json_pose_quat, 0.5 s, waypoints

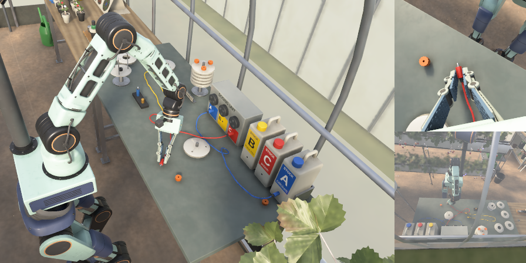R 385 -37 38, -28 -30 -91, -73 68 0, 13. Base. Camera -19 -807 1015, 43 59 -68, 86 -49 11
{"arm": {"position": [0.385, -0.037, 0.038], "rotation": [0.190, 0.390, -0.897, 0.083], "gripper": 0.013}, "base": [0.000, 0.000, 0.000]}

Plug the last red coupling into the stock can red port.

{"arm": {"position": [0.403, -0.002, 0.230], "rotation": [0.166, 0.427, -0.883, 0.100], "gripper": 0.007}}
